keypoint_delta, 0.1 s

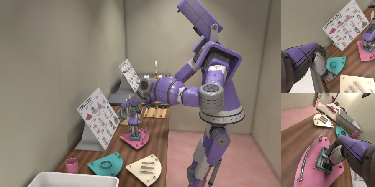R -39 740 1391, 2 100 -3, -21 -3 -98, 2, tips 15 36 124, 23 52 126, 7 53 125, -10 43 56. L -58 513 1112, 0 100 1, 93 0 -38, 70, tips 15 -4 124, 24 -89 125, 7 -89 125, -10 -40 66. Base. Camera 1566, 0 32 95, 100 1 0

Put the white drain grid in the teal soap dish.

R500500500501500504499500496t500499500i500501500m500501500r500500500 L500500500504500498495500501t500501500i500500500m500500500r500500500 B500500500
